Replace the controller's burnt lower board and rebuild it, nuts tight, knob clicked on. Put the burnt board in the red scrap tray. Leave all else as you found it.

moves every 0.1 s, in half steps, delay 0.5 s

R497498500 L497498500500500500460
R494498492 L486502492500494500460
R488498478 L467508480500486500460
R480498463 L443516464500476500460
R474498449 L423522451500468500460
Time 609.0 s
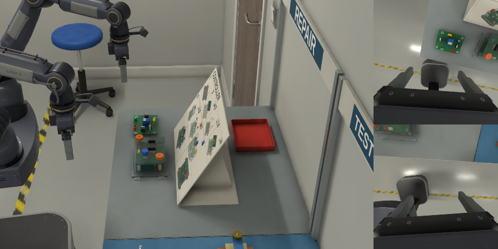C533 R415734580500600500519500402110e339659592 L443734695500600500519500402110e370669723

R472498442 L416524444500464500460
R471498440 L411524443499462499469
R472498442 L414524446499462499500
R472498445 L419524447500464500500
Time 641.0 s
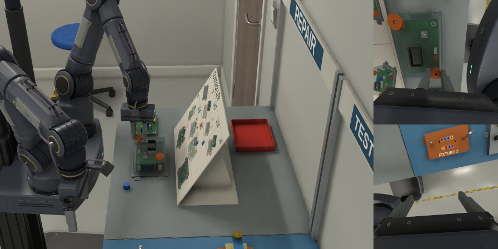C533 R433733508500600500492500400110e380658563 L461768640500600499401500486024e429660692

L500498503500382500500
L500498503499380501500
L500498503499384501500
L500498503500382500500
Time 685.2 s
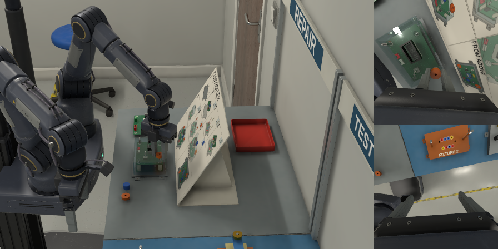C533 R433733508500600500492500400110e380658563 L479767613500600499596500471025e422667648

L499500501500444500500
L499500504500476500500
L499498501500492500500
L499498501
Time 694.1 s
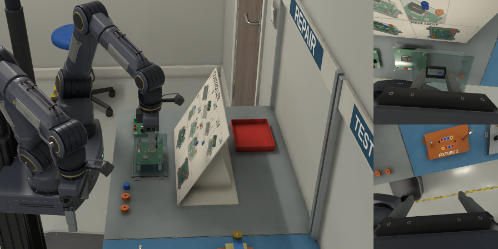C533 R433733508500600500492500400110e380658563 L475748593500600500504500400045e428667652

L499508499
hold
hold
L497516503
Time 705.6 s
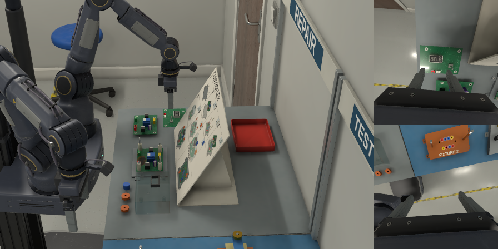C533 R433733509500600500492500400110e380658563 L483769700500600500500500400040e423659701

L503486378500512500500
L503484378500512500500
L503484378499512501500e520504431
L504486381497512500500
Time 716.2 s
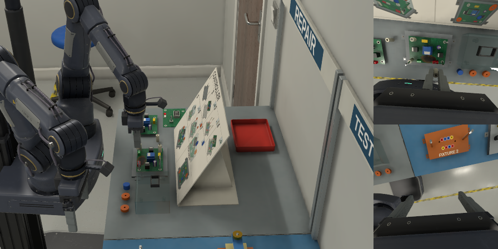C533 R433733508500600500492500400110e380658563 L461758624500600499504499400011e416656675

L494564560
L493564543
L496546528
L496524516
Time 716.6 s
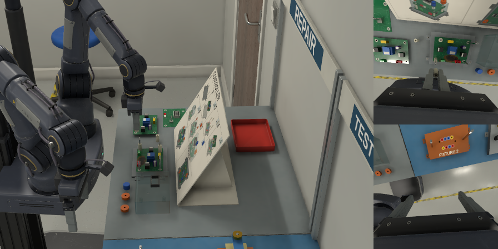C533 R433733508500600500492500400110e380658563 L459758645500600499504499400011e411655692

hold
L499500501
hold
L499502501
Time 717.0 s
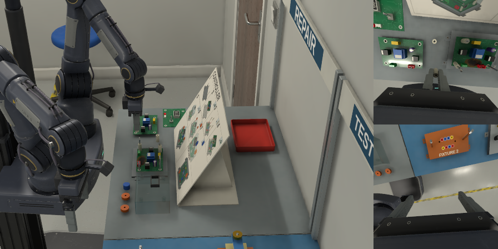C533 R433733508500600500492500400110e380658563 L457770657500600500504500400011e415656691

L499518501e510500477
L500534500
L500536500
L499528501
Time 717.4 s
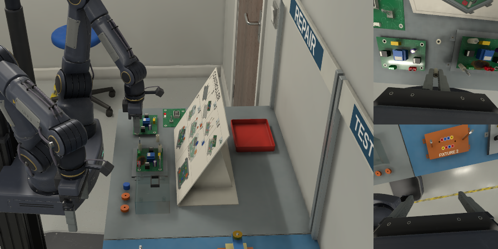C533 R433733508500600500492500400110e380658563 L457772658500600500504500400011e415656691

L499518501
L499512501
hold
L499502501500498500511
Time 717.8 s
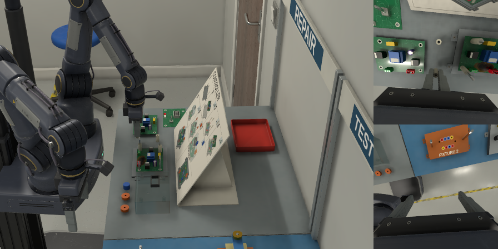C533 R433733508500600500492500400110e380658563 L458779658500600500504500400011e419656685

hold
hold
hold
hold
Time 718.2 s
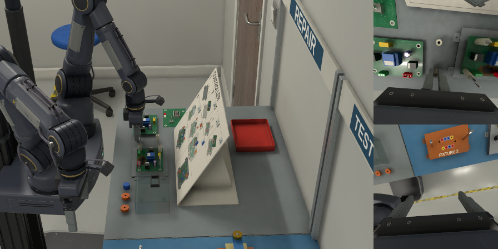C533 R433733508500600500492500400110e380658563 L457781658500600500504500400011e422657683

hold
hold
hold
L499490501
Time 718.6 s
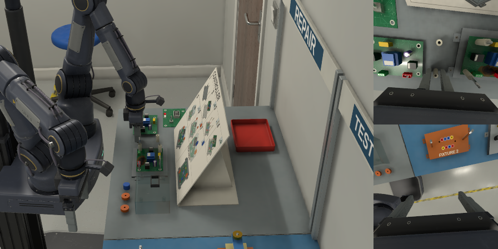C533 R433733508500600500492500400110e380658563 L457781658500600500505500400022e422657682

L499478501
L499468501
L501464499
L515460487
L531458472
L545460457
L557466447
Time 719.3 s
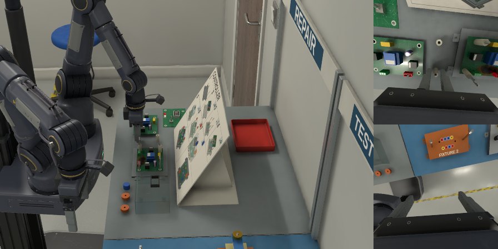C533 R433733508500600500492500400110e380658563 L457777658500600500505500400022e419656685

L563480441
L559496445
L548510457
L533520470
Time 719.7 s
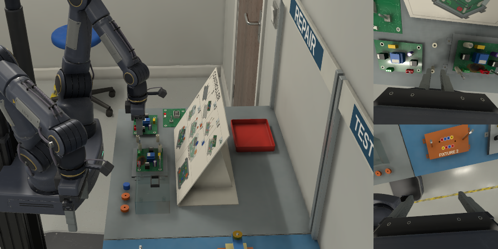C533 R433733508500600500492500400110e380658563 L462770654500600500505500400022e418656686

L516528485
L503534497
L497538503
L497540503
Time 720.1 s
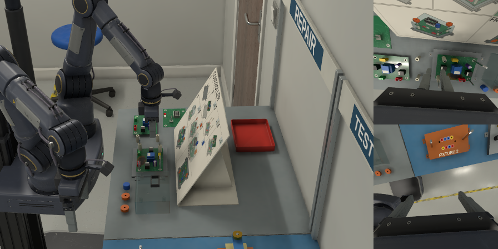C533 R433733508500600500492500400110e380658563 L475767641500600500505500400022e426659674

L497530503
L499518501
L499508501
hold
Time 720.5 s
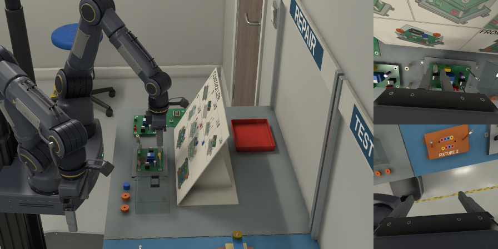C533 R433733508500600500492500400110e380658563 L478773638500600500504500400022e431662669

hold
L499498501499500499478
hold
hold
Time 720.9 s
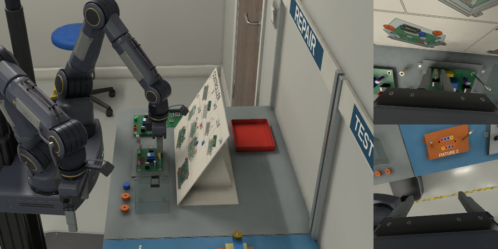C533 R433733508500600500492500400110e380658563 L478779638500600500504500400022e433664667

hold
hold
hold
hold
hold
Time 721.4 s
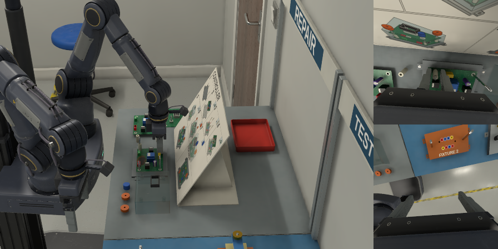C533 R433733508500600500492500400110e380658563 L478779638501600500504500400022e433663667

L497478503
L497456503
L497436503
L496430504
L489450517
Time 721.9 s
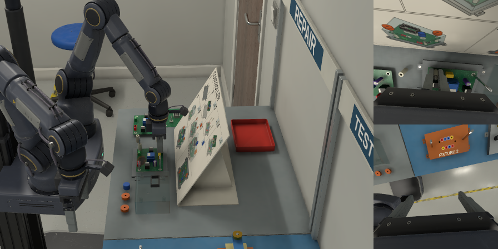C533 R433733508500600500492500400110e380658563 L478779638501600500505500400011e433663667

L480478533
L468502552
L460516564
L462528562
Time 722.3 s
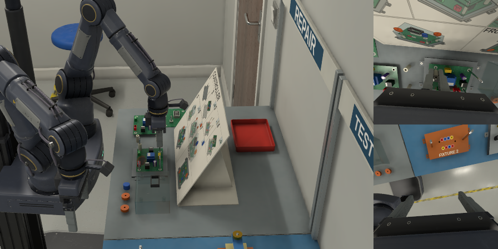C533 R433733508500600500492500400110e380658563 L478767639501600499505499400011e427660673

L467534557
L474534546501500501500
L480526531
L489516515
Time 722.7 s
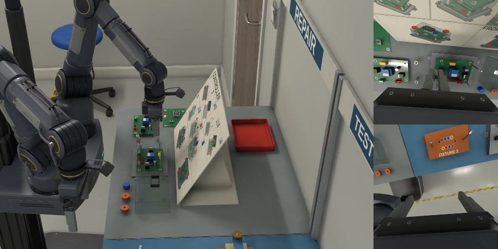C533 R433733508500600500492500400110e380658563 L473766646501600499505499400011e422657682

hold
hold
L499498501
L499502501
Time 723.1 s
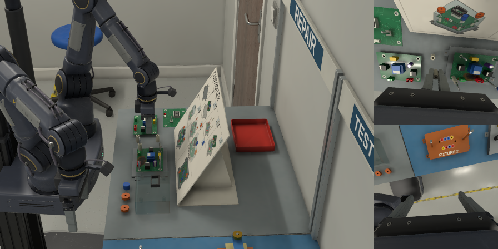C533 R433733508500600500492500400110e380658563 L467773657500600500504500400011e422657686

L497516503
L497532503
L499534501499502499500e522508474
L499530501e519508477
L499520501
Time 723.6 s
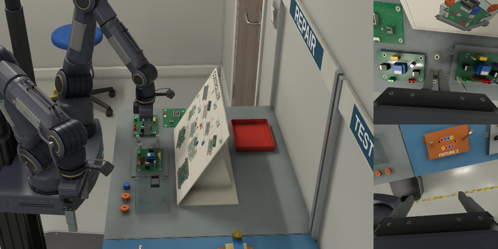C533 R433733508500600500492500400110e380658563 L467774658500600500504500400011e422657685

L499510501
L499504501
L499502501500500500511
hold
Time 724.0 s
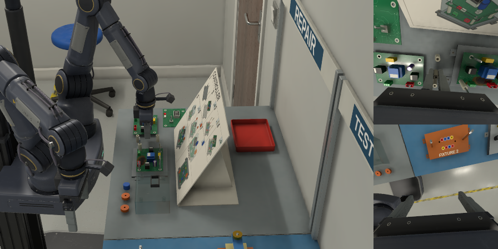C533 R433733508500600500492500400110e380658563 L466780658500600500504500400011e426659681

hold
hold
hold
hold
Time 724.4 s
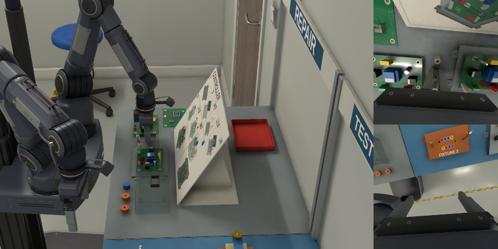C533 R433733508500600500492500400110e380658563 L466783658500600500503500400011e428659680

hold
hold
hold
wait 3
L499488501
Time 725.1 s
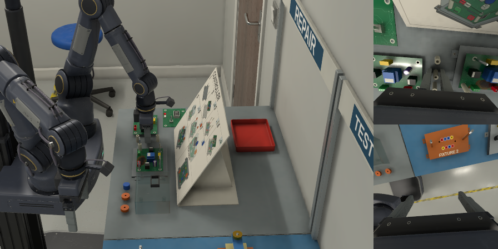C533 R433733508500600500492500400110e380658563 L467783658500600500503500400022e428659680

L499474501
L497460503
L497454500500496500500
L495452490500476500500
L492450479500452500500
L487444469500434500500
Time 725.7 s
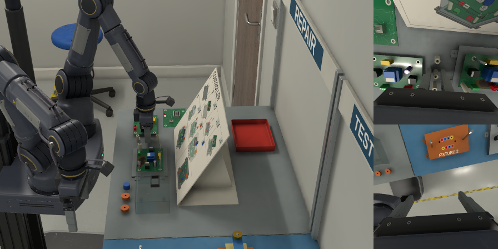C533 R433733508500600500492500400110e380658563 L467780658500600500503500400022e426658681

L486440460500424500500
L484462450499422501500
L481488441499426501500
L484506450500440500500
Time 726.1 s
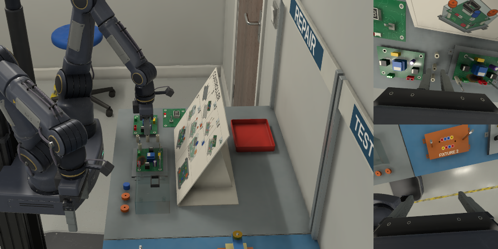C533 R433733508500600500492500400110e380658563 L465769655501600500528500404022e418656685

L487512464500456500500
L492520482500476500500
L497530494
L499546501
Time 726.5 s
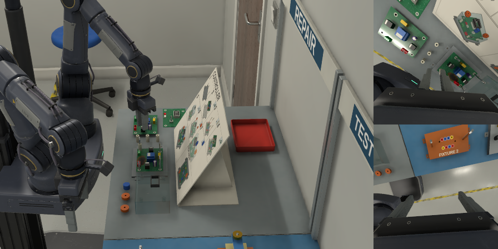C533 R433733508500600500492500400110e380658563 L462762644500600500574500433022e411655681

L499558501
L499550501
L500536503
L497524503
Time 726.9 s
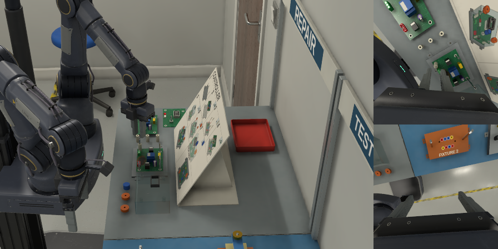C533 R433733508500600500492500400110e380658563 L461766640500600500584500445022e412656673

L497516503497500500478
L499506501
L499500501500500500500
hold
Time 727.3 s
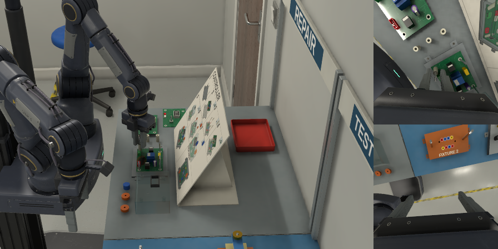C533 R433733508500600500492500400110e380658563 L461778640500600500583500445022e417659666

hold
L500500503
hold
hold
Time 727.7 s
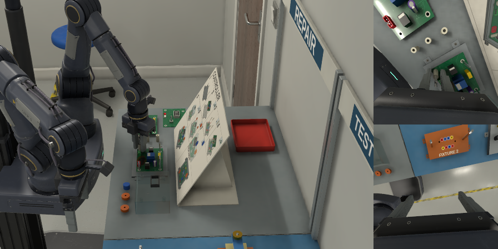C533 R433733508500600500492500400110e380658563 L461779640500600500583500445012e419659665

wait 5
L499484504
L499466504
L500446503
L500432503
L499428504
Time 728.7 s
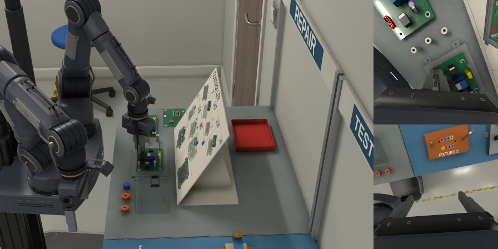C533 R433733508500600500492500400110e380658563 L461779640500600500583500445010e419659665

L496434504500502500500
L487458518500520500500
L474484534500540500500
L465512550500562500500
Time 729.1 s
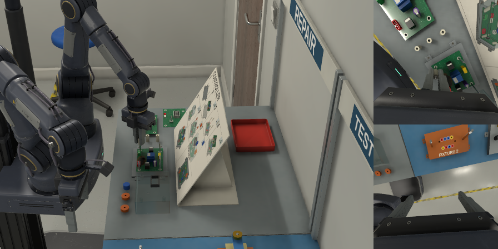C533 R433733508500600500492500400110e380658563 L461769640500600500583500445010e413656672

L457532558500578500500
L460548555500582500500
L466554545501576499500
L476548532503562500500
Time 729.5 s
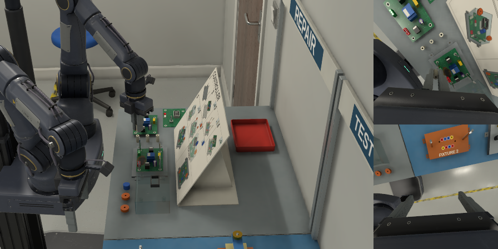C533 R433733508500600500492500400110e380658563 L458759644500600499575499433010e408655683

L483538525501548501500
L491520513500524500500
hold
hold
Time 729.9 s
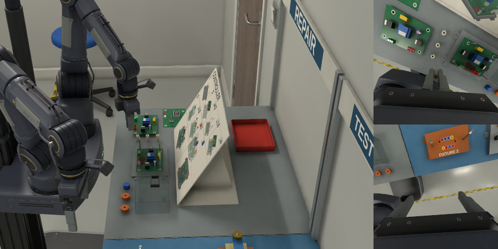C533 R433733508500600500492500400110e380658563 L450770656500600500520500402010e409655692

L499498501500500500500
L499502501
L499518501e509500476
L499532501e521502460
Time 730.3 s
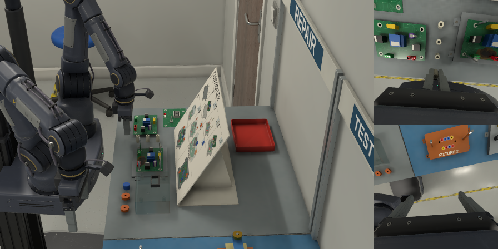C533 R433733508500600500492500400110e380658563 L448774658500600500504500400010e411655692

L500534500e524504462
L499528501e521506471
L499518501e515504481
L499512501e511502488
Le505502494
